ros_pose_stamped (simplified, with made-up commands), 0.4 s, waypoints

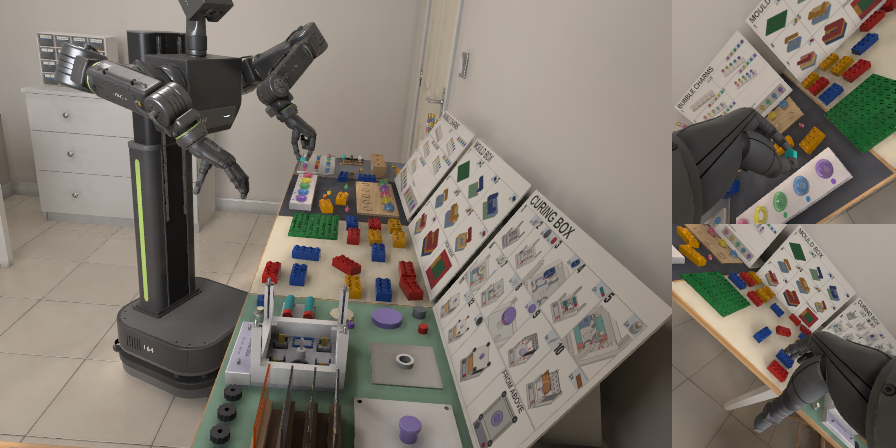R 519 -485 167, 0 0 -100, 87 49 0, 81, tips 13 -10 103, 18 89 104, 3 90 105, -11 90 102, -24 88 86. L 475 -50 152, 0 0 -100, -91 -41 1, 4, tips 13 -28 105, 13 -51 106, 6 -36 60, -8 -34 53, -18 -33 48. Base. Camera 1171 -1316 515, -39 85 -36, 90 44 8
right_pose: {position: {x: 0.5194, y: -0.4848, z: 0.1665}, orientation: {x: 0.503, y: 0.865, z: 0.001, w: 0.000}}
right_gripper: {position: 0.0806}
right_thumb: {thumb_x: 0.0126, thumb_y: -0.0104, thumb_z: 0.1033}
right_index: {index_x: 0.0177, index_y: 0.0890, index_z: 0.1043}
right_middle: {middle_x: 0.0033, middle_y: 0.0896, middle_z: 0.1053}
right_ring: {ring_x: -0.0105, ring_y: 0.0899, ring_z: 0.1022}
right_little: {little_x: -0.0237, little_y: 0.0879, little_z: 0.0857}
left_pose: {position: {x: 0.4748, y: -0.0502, z: 0.1517}, orientation: {x: 0.840, y: -0.543, z: -0.001, w: 0.003}}
left_gripper: {position: 0.0036}
left_thumb: {thumb_x: 0.0126, thumb_y: -0.0277, thumb_z: 0.1049}
left_index: {index_x: 0.0129, index_y: -0.0515, index_z: 0.1062}
left_middle: {middle_x: 0.0057, middle_y: -0.0363, middle_z: 0.0595}
left_ring: {ring_x: -0.0081, ring_y: -0.0338, ring_z: 0.0532}
left_little: {little_x: -0.0180, little_y: -0.0328, little_z: 0.0480}
base: {forward: 0.0000, left: 0.0000, turn_left: 0.000}

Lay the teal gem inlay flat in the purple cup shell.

right_pose: {position: {x: 0.5193, y: -0.4849, z: 0.1665}, orientation: {x: 0.503, y: 0.865, z: 0.001, w: 0.000}}
right_thumb: {thumb_x: 0.0125, thumb_y: -0.0103, thumb_z: 0.1033}
left_pose: {position: {x: 0.4738, y: -0.0519, z: 0.1011}, orientation: {x: 0.835, y: -0.550, z: -0.001, w: 0.004}}
left_gripper: {position: 0.0000}
left_thumb: {thumb_x: 0.0127, thumb_y: -0.0316, thumb_z: 0.1040}
left_index: {index_x: 0.0136, index_y: -0.0466, index_z: 0.1050}
left_middle: {middle_x: 0.0057, middle_y: -0.0362, middle_z: 0.0602}
left_ring: {ring_x: -0.0081, ring_y: -0.0338, ring_z: 0.0531}
left_little: {little_x: -0.0178, little_y: -0.0328, little_z: 0.0479}
base: {forward: -0.0001, left: 0.0001, turn_left: 0.000}
